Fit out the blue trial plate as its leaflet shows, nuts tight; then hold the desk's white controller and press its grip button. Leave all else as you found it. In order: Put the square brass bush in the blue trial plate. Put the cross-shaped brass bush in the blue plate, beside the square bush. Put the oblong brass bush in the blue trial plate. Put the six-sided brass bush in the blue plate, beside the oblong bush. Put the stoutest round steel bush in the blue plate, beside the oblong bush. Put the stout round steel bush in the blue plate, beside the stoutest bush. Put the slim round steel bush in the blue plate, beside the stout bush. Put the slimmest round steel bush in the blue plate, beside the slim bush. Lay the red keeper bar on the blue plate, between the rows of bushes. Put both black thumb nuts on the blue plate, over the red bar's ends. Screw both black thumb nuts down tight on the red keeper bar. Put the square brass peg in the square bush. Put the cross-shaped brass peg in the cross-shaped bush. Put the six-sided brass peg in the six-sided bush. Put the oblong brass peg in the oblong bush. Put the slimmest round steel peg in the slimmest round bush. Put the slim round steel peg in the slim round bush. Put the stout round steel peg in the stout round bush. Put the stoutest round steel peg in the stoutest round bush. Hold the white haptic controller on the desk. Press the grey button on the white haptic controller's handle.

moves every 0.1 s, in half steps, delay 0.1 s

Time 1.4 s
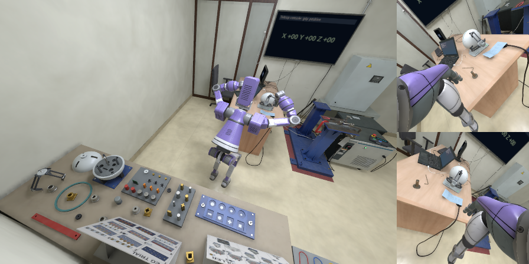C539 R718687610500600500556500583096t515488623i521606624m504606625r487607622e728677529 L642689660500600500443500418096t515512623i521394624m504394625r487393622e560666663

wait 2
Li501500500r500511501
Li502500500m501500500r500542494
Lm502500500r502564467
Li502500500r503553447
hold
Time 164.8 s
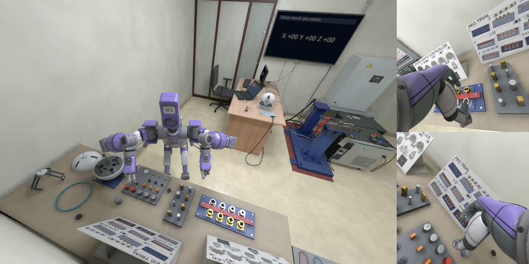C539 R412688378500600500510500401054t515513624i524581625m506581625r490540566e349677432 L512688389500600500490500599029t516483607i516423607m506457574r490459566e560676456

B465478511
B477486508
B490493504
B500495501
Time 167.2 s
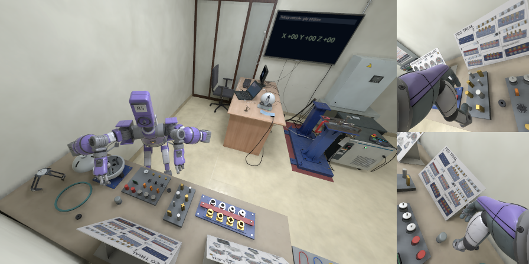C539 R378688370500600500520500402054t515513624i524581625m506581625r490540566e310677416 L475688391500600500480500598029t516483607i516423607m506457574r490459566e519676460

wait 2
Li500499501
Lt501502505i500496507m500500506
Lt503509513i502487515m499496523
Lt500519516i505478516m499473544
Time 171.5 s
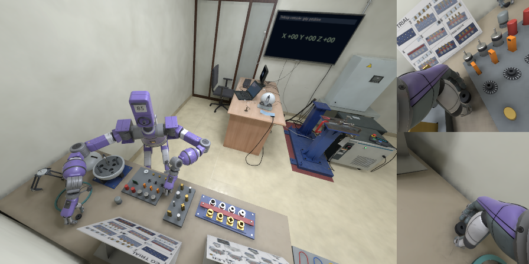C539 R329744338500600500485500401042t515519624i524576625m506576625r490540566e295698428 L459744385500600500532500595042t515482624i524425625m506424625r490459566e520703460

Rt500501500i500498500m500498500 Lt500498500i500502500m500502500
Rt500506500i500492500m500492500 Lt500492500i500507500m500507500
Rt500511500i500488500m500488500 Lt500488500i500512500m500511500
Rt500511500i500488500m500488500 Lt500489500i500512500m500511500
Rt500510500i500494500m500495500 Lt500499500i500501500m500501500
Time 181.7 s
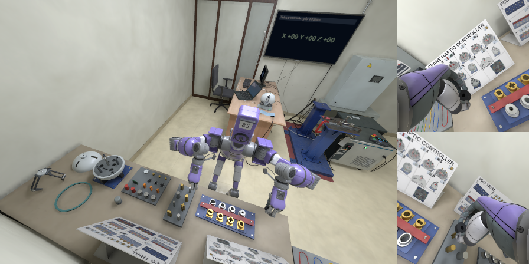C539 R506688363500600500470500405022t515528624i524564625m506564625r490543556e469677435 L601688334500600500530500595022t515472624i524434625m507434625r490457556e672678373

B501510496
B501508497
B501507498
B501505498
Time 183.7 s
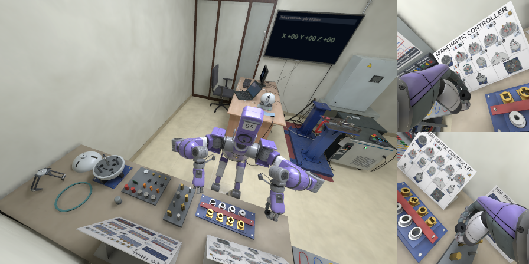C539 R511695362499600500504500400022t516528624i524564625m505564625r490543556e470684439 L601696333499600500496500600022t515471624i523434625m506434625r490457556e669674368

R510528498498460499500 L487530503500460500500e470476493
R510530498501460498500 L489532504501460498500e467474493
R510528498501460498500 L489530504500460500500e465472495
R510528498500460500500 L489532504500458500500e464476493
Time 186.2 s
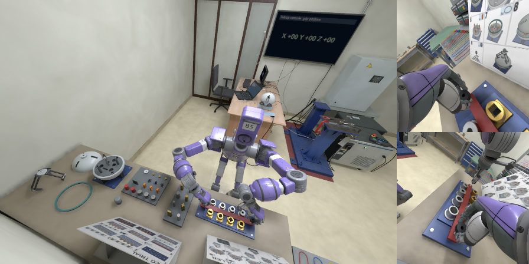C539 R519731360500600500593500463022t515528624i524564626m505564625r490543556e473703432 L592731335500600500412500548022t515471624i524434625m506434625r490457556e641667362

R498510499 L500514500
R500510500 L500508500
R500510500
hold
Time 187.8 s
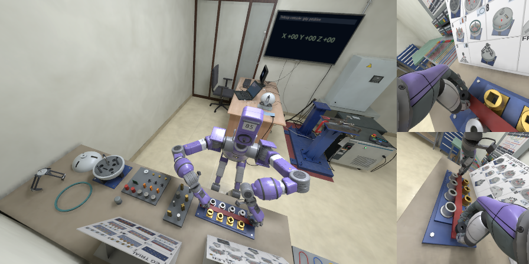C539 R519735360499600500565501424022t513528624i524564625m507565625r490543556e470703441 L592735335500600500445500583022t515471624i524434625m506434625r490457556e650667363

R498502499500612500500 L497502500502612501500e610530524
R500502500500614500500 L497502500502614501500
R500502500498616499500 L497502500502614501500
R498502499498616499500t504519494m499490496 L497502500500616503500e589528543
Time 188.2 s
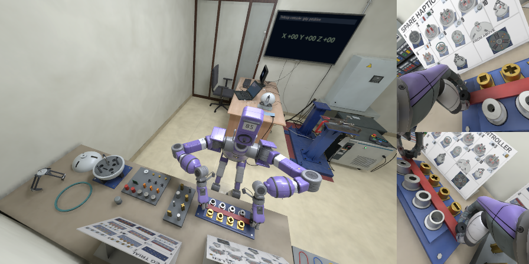C539 R519735360500600500491500400022t513528624i524564625m507565625r490543556e470702438 L592735335501600501521499598022t514471624i523435625m506434625r490457556e671674369

R498502499500610500500 L497502500500610503500
R500502500502598501500e543502416 L497502500502598501500
R500502500502588501500e541478425 L497502500502588501500t505481494i499511496
R500502500502586501500e541454432 L497500500500586503500
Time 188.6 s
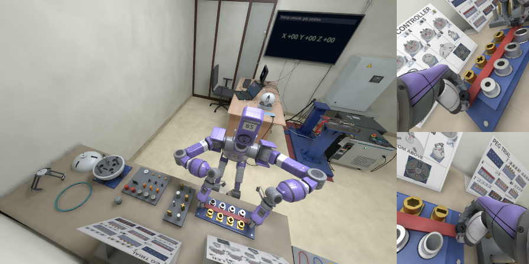C539 R519735360500600500428500430022t514527624i524564625m506564625r490543556e478701423 L592735335501600500580499560022t513472624i523436625m506435625r490457556e682677374

R500502500503586500500e540428439 L497500500500584503500e500540490
R500502500503590500500t505520494e547406443 L496500502502588501500e485562477
R500502500503598500500e555402447 L496500502503598500500
R500500500502598501500 L497500503503610500500
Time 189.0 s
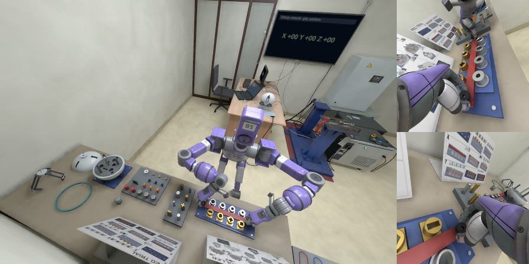C539 R519735360500600500401500487022t515527624i524564625m506564625r490543556e487685411 L592735335500600499600500502022t515473624i524436625m506436624r490457556e679687371

R500500500500564500500e539452472 L497500503503616500500
L497500503503608500500
L496500505502570501500
R500500500501500498500
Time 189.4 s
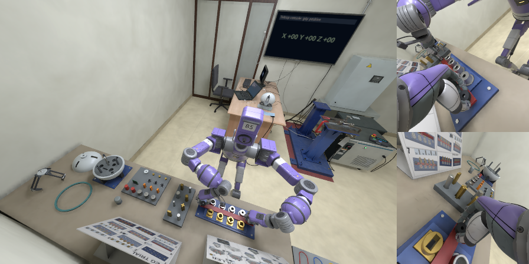C539 R519735360500600500401500515022t515527624i524564625m506564625r490543556e492679408 L592735335499600499579500438022t517473624i524436625m506436624r490457556e665690363

L499500504501506498500
hold
hold
Rt503514497i498493498m500494498 L497500503501498498500t500485496i499506498m500504499
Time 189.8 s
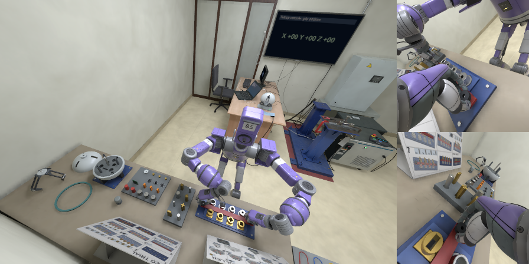C539 R519735360500600500401500515022t515527624i524564625m506564625r490543556e492679408 L592735335499600499577500436022t517473624i524436625m506436624r490457556e665690363

R501502498500490500500t501504499i500498499m500498499e500488503 L497500503501490498500t500496499i500502499m500501499e500500497
R501502498500452500500t500499500i500501500m500501500e483484520 L497500503501452498500t500501500i500499500m500499500
R500502500500414500500t500499500i500501500m500501500 L500502503503412500500t500501500i500498500m500498500
R500502500500392500500t500498500i500502500m500502500e446488562 L500500503502390501500t501501500i500497500m500497500
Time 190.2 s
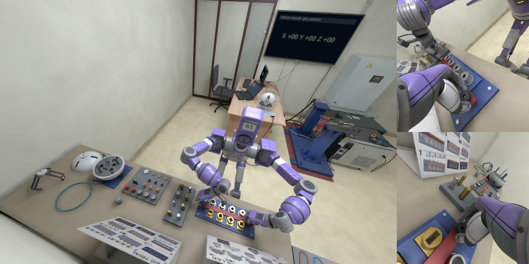C539 R519735360500600500401500484025t515525624i524565626m506566625r490543556e488676412 L592735335501600499593499463026t515476624i524435624m506435624r490457556e672689366

R500502500500392500500t500498500i500502500m500502500 L500502503502392501500t501501500i500497500m500497500
R500500500500396500500t500496500i500506500m500505500r500499502 L499498502502398501500t501502500m500497500
R499498502500402500500r500499505 L499500502502402501500
R499500502500406500500t500498500r500499505e452514580 L499500502500406500500t500501500i500498501m500498501r500501503
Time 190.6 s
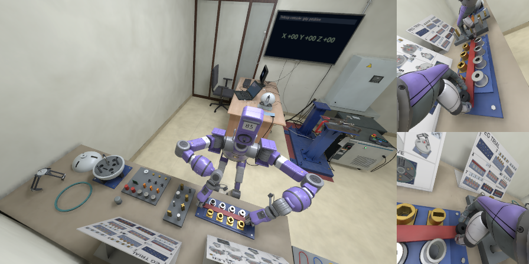C539 R519735360499600500437500422033t515522624i524570626m506570625r490542558e477677427 L592735335501600500594499534030t517477624i524432624m506432624r490457556e682686373

R500500500500408497500t500500501i500501500r500499505 L502500501500408500500t499501500m500498501r500501505
R500500500500406497500t500501500r500499505 L500500500499406502500i500498501m500498501r500501505
R499500502500408497500r500499504 L498500499499406502500m500498500r500501505e471500479
R499500502501408498500r500499503 L498500499500404500500t499500500r500501504
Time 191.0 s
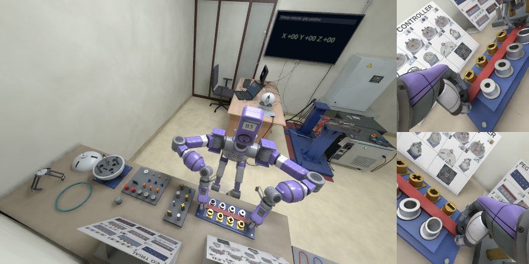C539 R519736360499600500498500400034t515522624i524572626m506571625r490541564e470681441 L592735336500600500554500584033t516478624i524430626m506430625r490458562e680684372

R498500499501408498500e491510526 L500500497500404500500i499499500r500502504
R498498499500408497500 L500500497498406499500
R497500497500410497500r500500501 L500500500500408497500r500501502
R498500499500404497500e505540473 L500502500501404498500e408482463
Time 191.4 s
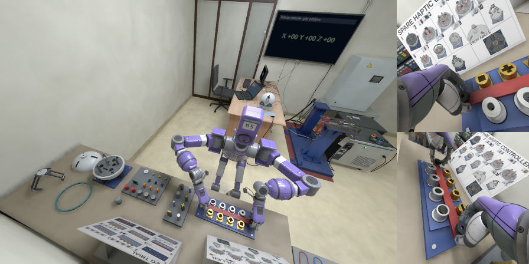C539 R519735360499600501559501419034t515522624i524572626m506571625r490540566e469684443 L592735335499600500491500600034t515478624i523429626m506429625r490460566e666682364

R501500498500396497500e505530475 L500502500501396498500e399462471
R500502500501390498500t500505500i500494500m500495500e525532430 L500500500503390497500t500494500i500506500m500505500e395440483
R501498498500382500500t500510500i500489500m500489500 L499498502503382497500t500489500i500511500m500511500e384426495
R503502500500404500500t500503500i500498500m500499500 L500498500501404498500t500495499i500503499m500502499r500500499e411438504
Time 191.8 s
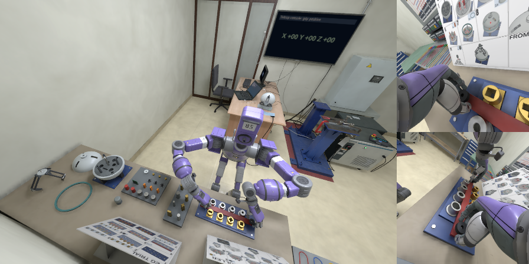C539 R519736360500600500598500481026t515526624i524567626m506567625r490540566e473690431 L592736335499600500425499567026t515473624i524433626m507432626r490460566e646672361

R501498498500448500500t500508498i499496498m500497498r500500498 L500498500500448497500t501490497i499504498m499504498r500500497
R499500502502510501500t501517495i498494497m500495497r500500497 L500498503501510498500t502484494i499506497m499508496
R500500500502568501500t501520494i498491497m499492497 L500498503501566498500t502482494i499509497r500500497
R500498500499602502500t501515495i499493498m499494498r500500497e462484580 L502498501500602500500t502483495i499510498m500510497r500500497
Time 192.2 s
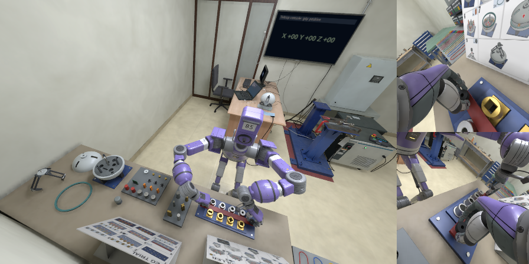C539 R519736360500600500599500483023t515529624i523566625m506566624r490540564e473691430 L592736335500600500424500565022t516470623i524434625m506433625r490460563e644668362

R502498501499608502500t501517495i499491498m500492498r500500497 L502498501500608500500t501483495
R500498500498606499500t502519494i499490497m500491497 L502498501500606500500r500500497
R500498500500600497500r500500497 L500498500500600500500r500500497
R500498500500594497500 L500498500502594501500e592540527
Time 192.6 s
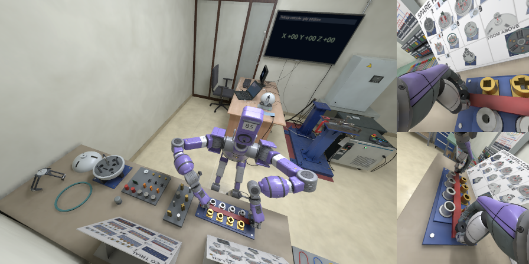C539 R519736360499600500562500421022t515528624i524565625m506565625r490540561e468687443 L592736335500600500488500599022t516470624i524434625m506433625r490460560e663670366

R501500498500594500500r500501497 L500498500502592501500t500482494r500499497
R501498498500594500500 L500498500500592500500
R501498498500596500500 L498498499499594502500e563520534
R501498498500594500500i499491498r500501498 L498498499502594501500r500499499
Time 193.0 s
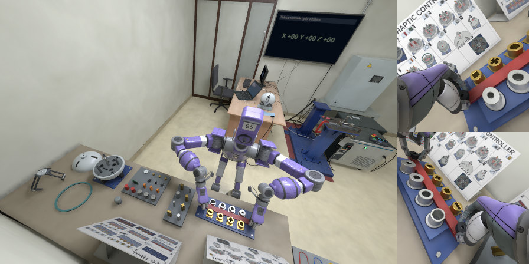C539 R519736360500600500501500400022t514528624i524565625m506565624r490541558e469684442 L592736336501600500551499586022t515471624i524435625m506433625r490459557e678677372

R501498498500592500500 L500498500502592501500
R500498497500592500500e532482427 L498498499500592503500
R500498497502590501500 L498498499499588502500r500498499
R498498499502590501500 L497498497499588502500
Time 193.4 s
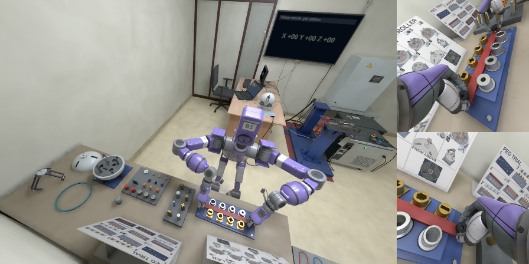C539 R519736360501600500442500419022t514528624i524565625m506565625r490542556e475682429 L592736335500600500592500540022t515472624i524436625m506434625r490458556e682681374

R498498499502600501500e555484415 L497498497500598500500e472558471
R501500498502608501500e569464417 L497498500502608501500e478548479
R501500498503616503500e584438421 L497498500503616500500
R498498499503614503500e585428438 L496498499501616498500e407518449
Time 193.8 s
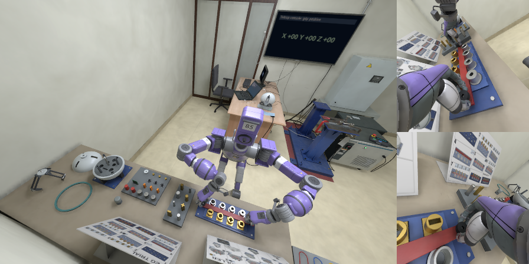C539 R519736360501600499403500478022t513528624i524565625m506565625r490542556e487675413 L593736335500600499595500470022t516471624i524435625m506434625r490456555e674688368

R498498499502584501500t505520494r500501500e564446460 L494498501501584498500
R500498500502538501500 L496498502502538501500
L495496503501510498500t497480494m500507497
R498498499
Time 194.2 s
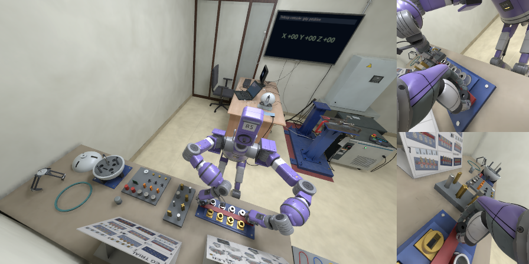C539 R519736360500600500401500514022t514528624i524565625m506565625r490543556e495668408 L593736335499600500577500436022t517472624i524436625m506435625r490456555e665691363

hold
Rt505517495i498492498m500493497 Lt498483495i499506498m500505498
Rt502507498i499497499m500497499 Lt499493498i499503499m500502499
R498498499501496498500t500499500i500501500m500501500 L496498502500496500500t501500500i500499500m500499500
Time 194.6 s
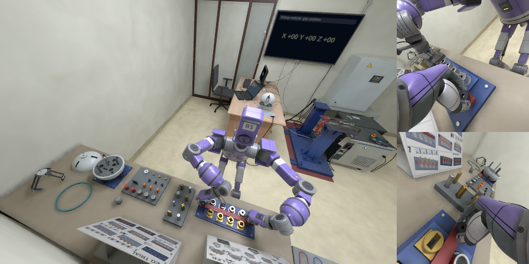C539 R519736360500600500401500514022t514528624i524565625m506566625r490543556e495668408 L593736335500600500577500436022t516472624i524435625m506434625r490456555e665691363

R498498499501462498500t500499500m500501500 L496498502501462498500t500501500i500499500
R498500499500420500500t500499500i500502500m500502500e460488542 L497500500501418498500t500501500i500498500m500498500
R500500503500396500500t500499500i500503500m500502500 L499500502501396498500t500501500i500498500m500497500
R502500504500392500500t500497500i500504500m500504500 L499500504500392500500t501503500i500496500m500496500e566476542
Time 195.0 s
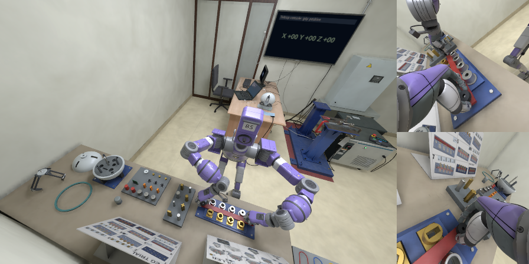C539 R519736359500600500405500470028t514525624i524567625m506568625r490543556e489667415 L592735335501600500597499477028t516475624i524433625m506433625r490456555e675689368

R499500502500394500500m500502500e429528576 L499500504500394500500t501503499
R499500502500402500500i500502500r500499501 L499500504500402503500
R499502502500408500500i500502500m500501500r500499505 L499502502500408503500t499500500i500498500r500501503
R500500500500408500500t501500500r500499505 L499500502500408500500m500499500r500503506
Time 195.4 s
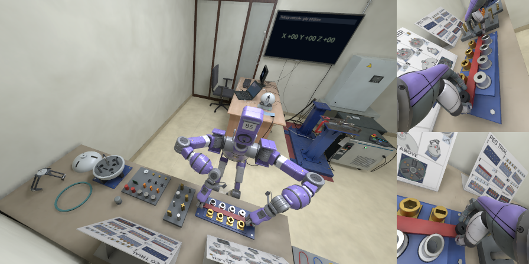C539 R519735360500600500447500415033t514523624i524570625m506570625r490542557e476672430 L592736335500600500589500545033t517478624i524430625m506430625r490457556e683685374

R499500502501406498500t501500500r500499505e462522575 L500500500500404500500r500503507
R497500500501408498500r500499505 L500500500500406500500t499500500r500502507
R497500500501408498500r500499504 L500500500500408500500
R497500500500410500500r500499503 L498498499498412499500r500500503
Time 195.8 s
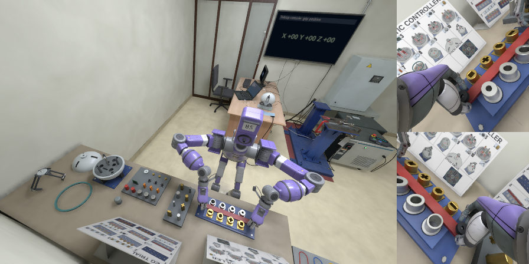C539 R519735360499600501510501400034t515523624i524571625m506571625r490541564e470677442 L592735335499600500543500590034t516478624i524429625m506429625r490460564e678683371

R498502499498412499500r500499502 L498502499500412497500t499500500e431484461
R500500497500412497500e494530498 L500502500501412498500r500500501
R500500497500412497500 L501502498501408498500
R497504500501404498500e506560458 L500504500501400498500e407484465
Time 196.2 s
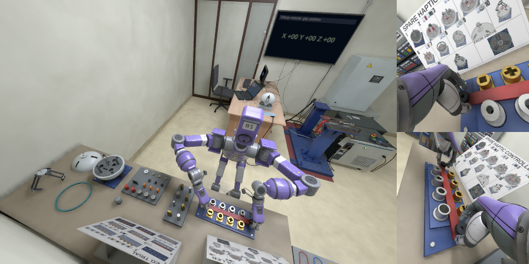C539 R519736360499600500565501424034t515523624i524571625m506571625r490540566e469682442 L592735335499600500483500599034t515478624i524429625m506429625r490460566e664681364

R498500499500392500500t500502500i500498500m500498500 L499500502503392497500t500498500i500502500m500502500e393458476
R500502500501386498500t500508500i500492500m500493500 L500500500501386496500t500492500i500508500m500507500e396458484
R503498500501390498500t500503500i500496500m500498500 L502498501500390497500t500497500i500504500m500503500
R503500500501426498500t501506499i499497500m500498500r500500499 L502502501501428498500t500494499i499502499r500500499
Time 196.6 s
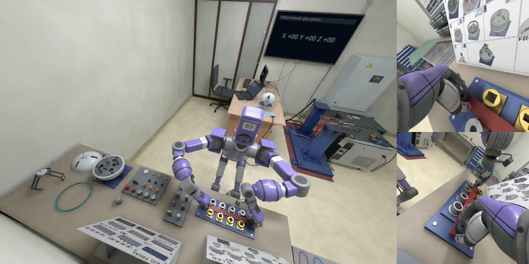C539 R519736360500600500600500491025t515527624i524567625m506567625r490540566e474690428 L592736335499600499419500559025t515473624i524434625m506432625r490460566e645675360

R501498498500478500500t501513496i499496498m500496498r500500497 L500498503501478498500t501489497i499503499m500504498r500500497
R500500503500542503500t502521494i498491498m500491497 L500500503501540498500t502482494i499508497m500508496e522490505
R500500503500588503500t501516496i499493498m500494498r500500497 L500500503501588498500i499508498r500500497
R502498501500610500500t502514497r500500497 L502498501500610500500t501483495i499510497m500510497r500500497e584484521
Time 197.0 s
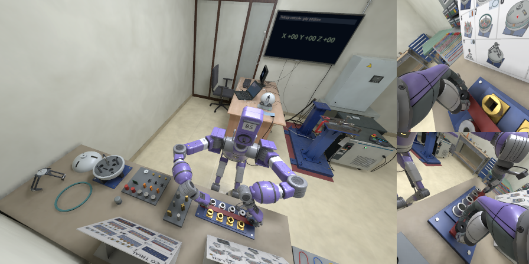C539 R519736360499600500597501475022t514529624i524566625m506566624r490540563e472689432 L592736335500600500430500571022t516470623i524434625m506432624r490460563e648674360

R500500500500612500500t503516496i499491498m500493498 L502498501500612500500
R500500500498602499500t503519494i499491497m500492497r500500497 L500498500500602500500r500500497
R503498500498594499500r500501497e491474536 L500498500500594500500r500499497e587514530
R503500500500592500500t503521493i498489497m500491497 L500498500500590500500
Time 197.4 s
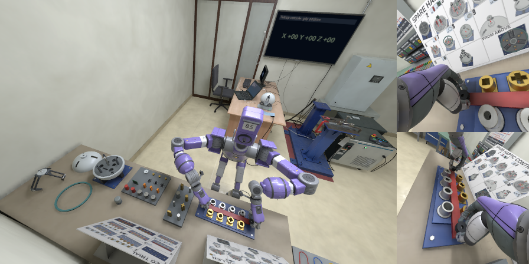C539 R519736360499600500555501417022t514529624i524566625m506565624r490540559e468686444 L592736335500600500496500600022t516471624i524434624m506433625r490459559e666675366

R503500500500594500500r500501498 L500498500500594500500e580514538
R501498498500594500500e505492478 L500498500500594503500i498508498r500499498
R501498498498594499500t505521493r500501498 L498498499500594503500
R501500498500594500500 L498500499502594501500
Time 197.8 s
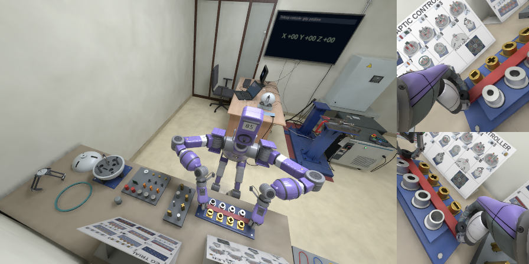C539 R519736360500600501493501400022t513529624i524565625m506565624r490541557e470683441 L592736336501600501558499582022t515471624i523435625m506433625r490458557e680679373

R501500498499592502500 L498500499500592500500
R500498497500592503500r500501499e538480423 L498498499499590502500e507514504
R500498497502590501500 L498498499500588503500t500481494m500508497r499499499
R500500497502594501500 L497498497502592501500e477542478
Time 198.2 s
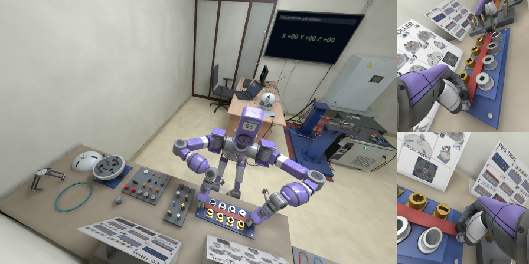C539 R519736360501600500435500424022t514528624i524565625m506565624r490543556e476681427 L593736335501600500595499532022t516471624i523435625m506434625r490458556e682682374

R500500497502602501500e561478420 L496500499500602500500e457556464
R500500497502610501500e576450420 L496500499500612500500
R500500497502616501500e584436430 L496498499502616501500
R500498497502600501500e575444448 L494498501502602501500
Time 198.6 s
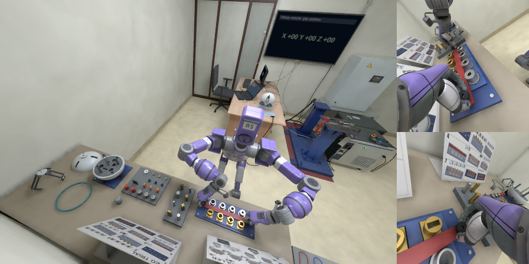C539 R519736360501600499401501489022t514529624i524565625m506565624r490543556e490672412 L593736335500600499591499459022t516472624i523435625m506434625r489457555e671691366

R500498497502558501500t506521493 L494498501502560501500
R498498499502522501500
hold
Lt497481494i500507498m500506498
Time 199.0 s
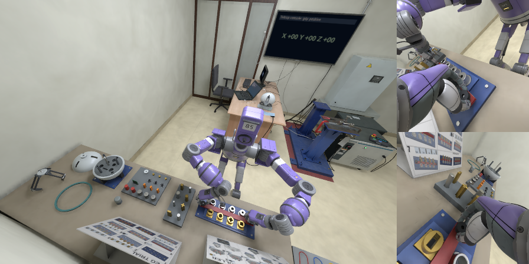C539 R519736360500600500401500515022t514528624i524565625m506565625r490543556e495669408 L593736335499600500577500437022t517472624i523435625m506435625r489457555e665692363

Rt504513496i499494498m500494498 Lt498488497i500505499m500504499
Rt500502500i500499500m500499500 L495498503501500498500t500498500i500501500m500501500
R498498499500482500500t500499500i500501500m500501500 L495498503501482498500t500501500i499499500m500499500
R498500499500440500500t500499500i500502500m500502500 L496500502501440498500t500501500i499498500m500498500
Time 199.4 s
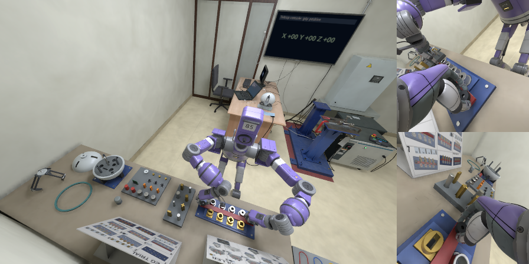C539 R519736360500600500401500511024t514526624i524566625m506566625r490543556e494669409 L592735335500600500580500440025t517474625i524435625m506434625r489457555e666691363

R498500499502404501500t500499500i500502500m500503500e454488550 L499502502501404498500t499500499i499497500m500497500
R500500500502390501500t500499500i500503500m500503500 L500502503500392500500t500501499i500497500m500497500
R500500503502390501500t500497499i500503500m500503500 L499500504500392500500
R499500502500396500500t500497499e431532580 L497500503502396501500t501501500e546476535
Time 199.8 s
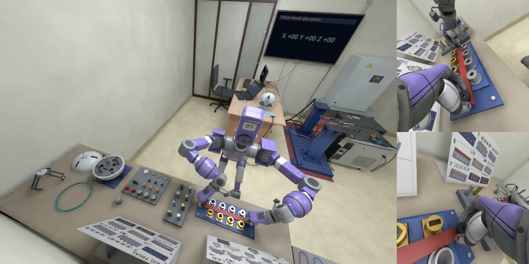C539 R519736359500600500417500444030t514524624i524569625m506569625r490543556e484669420 L592736335501600500600499505030t517476624i523431625m506431625r489457555e679689371

R499500502500400500500r500499502 L499500502500400503500m500499500
R497500500500406500500t500499500i500501500m500501500r500499505 L500500503500406500500
R497500500500404500500i500501500r500499506e456526578 L499500502500406500500t500501500r500501503
R497500500501404498500t501500501r500499505 L500500500500404500500t499501500i500499500m500499500r500501505e477498484
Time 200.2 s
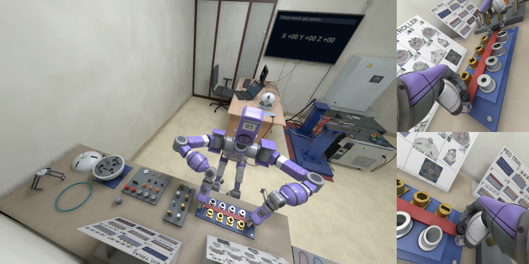C539 R519736360499600500479500402034t514522624i524571625m506571625r490542561e473675436 L592736335500600500568500573031t517477624i523431625m506430625r489457557e682685373

R497502500501406498500r500499505 L498500499500406500500t498501500i500498500
R500502500501408498500r500499504 L498502499500408500500m500499500r501501505
R498500499498410499500 L498502499498410499500r501501505
R497498497498412499500r500500502 L500500500500412497500e425486462
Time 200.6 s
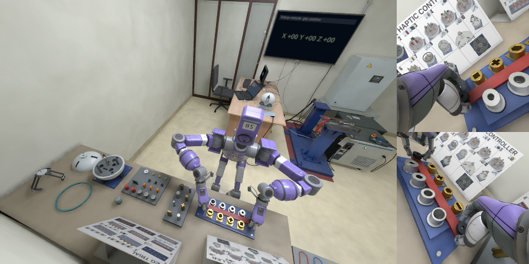C539 R519736360499600500542500409034t515522625i524571625m506571625r490540565e469679444 L592736335499600500511500599033t515477624i523429625m506429625r490459563e673685367

R497500497498412499500m500501500e497546487 L500500500501410498500r500501503e417478465
R498500499501406498500e502562466 L500502500501404498500r500501502e411474470
R500502500501396498500t500502500m500500501e505544473 L500502500501394498500e398454475
R501500498501388498500t500507500i500494500m500494500 L502502501503388497500t500494500i500505500m500506500e392434486
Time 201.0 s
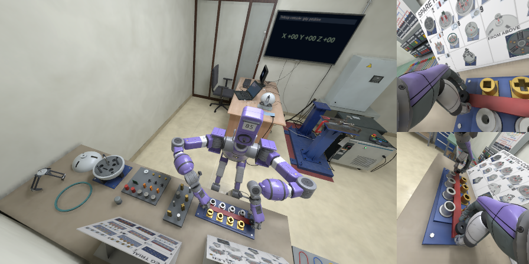C539 R519736360499600500586500448034t515522625i524571625m506572625r490541566e470688438 L592736335498600500453499588034t515477624i523429625m506429625r490460566e656679361

R501498498500384500500t500509500i500492500m500491500e540520411 L502498501501386496500t500489500i500510500m500511500e392424499
R503498500501414498500t500507499i500497500m500497499r500500499 L502498501501414496500t500495500i500505500m500505500e421444505
Rt501514496i499494498m500496498r500500497 Lt500498499i500499500m500500499r500500499
R500502500502524501500t501522493i498492497m500494497 L500500503501522498500t502490497i499501499m499503497r500500497
